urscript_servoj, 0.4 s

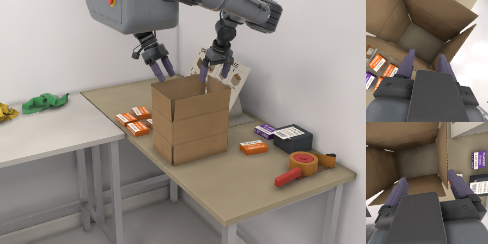R joints 67 -4 -91 70 -64 -15 68, 427 168 321, 0 31 -95, 100 -1 -1, 94. L joints -14 88 -37 129 -20 -9 37, 276 274 318, 25 -49 -83, -93 -36 -7, 54. Torso joints 776. Base. Camera -678 -1369 972, 48 77 -41, 85 -53 1
servoj([1.1684, -0.0682, -1.5956, 1.2209, -1.1158, -0.2633, 1.1799]) # right
rq_move(1) # right
servoj([-0.2494, 1.5347, -0.6466, 2.2514, -0.3470, -0.1532, 0.6478]) # left
rq_move(110) # left
set_torso([0.776])
set_base([0.000, 0.000, 0.0000])

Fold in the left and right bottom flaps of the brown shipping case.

servoj([1.2005, -0.1589, -1.6017, 1.0555, -1.1370, -0.2169, 1.1312]) # right
servoj([-0.5251, 1.5724, -0.9308, 2.3930, 0.4349, -0.2806, 0.4877]) # left
rq_move(255) # left
